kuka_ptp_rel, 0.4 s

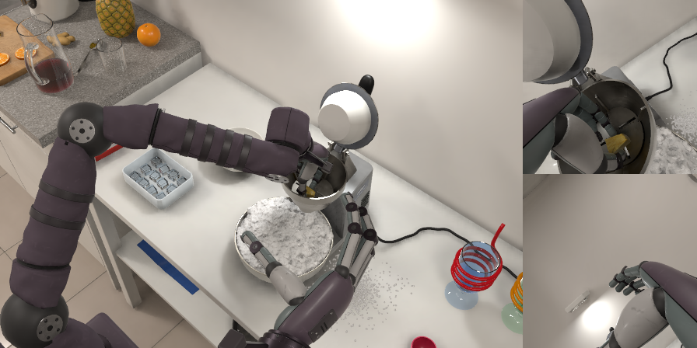R joints -9 -57 10 132 26 12 41, 337 -181 606, 59 81 1, 77 -57 29, 114, tips 15 -24 137, 21 109 141, 4 109 141, -13 110 136, -28 111 118. L joints 6 39 41 95 -71 60 69, 662 50 190, -17 -2 -98, -98 -11 17, 8, tips 15 -25 140, 15 -60 141, 6 -35 80, -9 -32 70, -22 -32 62. Torso joints 522. Camera 6 -438 1175, 47 46 -75, 68 -73 -1

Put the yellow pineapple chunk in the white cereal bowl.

L: GRIP(0.0)
L: SET_thumb({thumb_x 0.1, thumb_y -5.1, thumb_z -1.7})
L: SET_index({index_x 1.0, index_y 4.8, index_z -2.4})
L: SET_middle({middle_x 0.1, middle_y 0.1, middle_z -2.4})
L: SET_ring({ring_x 0.0, ring_y -0.8, ring_z -2.1})
L: SET_little({little_x 0.0, little_y 0.1, little_z -1.2})
